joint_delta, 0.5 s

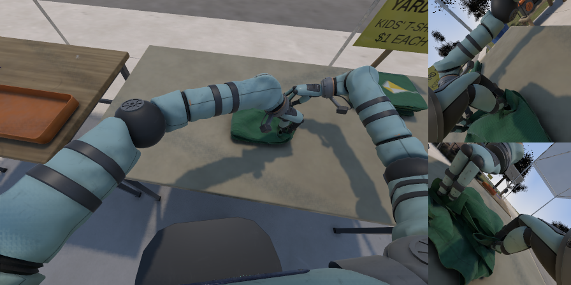R joints 39 56 -10 73 139 -90 -46, 558 -323 43, 12 37 -92, 30 87 39, 0, tips 13 32 105, 18 43 106, 2 44 107. L joints 93 -2 -71 57 108 -51 -13, 439 -284 47, -1 -15 -99, 8 99 -15, 0, tips 13 -32 104, 18 -43 106, 3 -36 105. Torso joints 180. Base. Head -6 49. Camera 176 -10 478, 49 -6 -87, -10 -100 2

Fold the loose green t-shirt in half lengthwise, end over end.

R511481486525465533519500t506539476i497474485m503483490 L482554499564493495512500t504465479i496528483m502512492 B494475500 E499500
